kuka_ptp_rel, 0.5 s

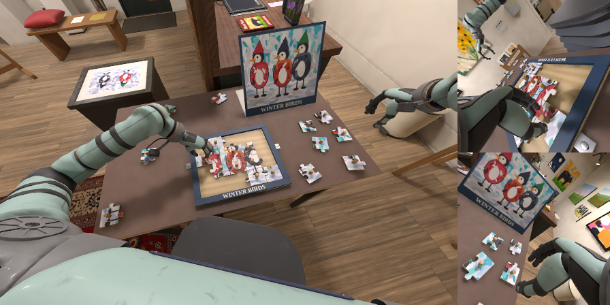R joints 62 90 -51 113 89 -68 61, 525 -354 176, 0 0 -100, 100 8 0, 38, tips 13 11 105, 20 62 106, 5 61 105. L joints 27 57 -26 121 105 -81 -13, 387 161 50, 2 -2 -100, -13 99 -2, 24, tips 13 -22 105, 20 -59 106, 5 -58 106. Torso joints 221. Camera 143 -7 529, 48 13 -87, 18 -98 -4

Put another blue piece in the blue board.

R: PTP_REL {A1 -0.62, A2 -14.55, A3 0.19, A4 -16.25, A5 14.79, A6 6.44, A7 -47.15}
R: GRIP(21.1)
R: SET_thumb({thumb_x 0.2, thumb_y 7.2, thumb_z -1.6})
R: SET_index({index_x 0.0, index_y -4.0, index_z -1.0})
R: SET_middle({middle_x 0.0, middle_y -7.0, middle_z -1.4})
L: PTP_REL {A1 -11.80, A2 10.50, A3 13.18, A4 3.58, A5 2.69, A6 5.63, A7 2.45}
L: GRIP(26.6)
L: SET_index({index_x 0.1, index_y 1.0, index_z -0.2})
SET_torso({t1 -1.8})
